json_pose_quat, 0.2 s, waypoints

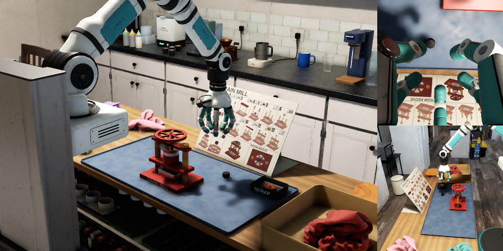R 635 -70 202, -1 0 -100, 84 54 0, 56, tips 0 -41 147, 32 -11 147, 19 27 147, -20 28 147, -32 -11 147. Base. Camera -710 -1021 804, 73 59 -34, 63 -78 0
{"arm": {"position": [0.635, -0.070, 0.202], "rotation": [0.004, -0.479, -0.878, 0.000], "gripper": 0.056, "thumb": [0.000, -0.041, 0.147], "index": [0.032, -0.011, 0.147], "middle": [0.019, 0.027, 0.147], "ring": [-0.020, 0.028, 0.147], "little": [-0.032, -0.011, 0.147]}, "base": [0.000, 0.000, 0.000]}

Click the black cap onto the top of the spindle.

{"arm": {"position": [0.649, -0.085, 0.174], "rotation": [-0.001, -0.483, -0.876, -0.002], "gripper": 0.045, "thumb": [0.000, -0.030, 0.147], "index": [0.028, -0.010, 0.147], "middle": [0.018, 0.025, 0.147], "ring": [-0.018, 0.025, 0.147], "little": [-0.028, -0.009, 0.147]}}
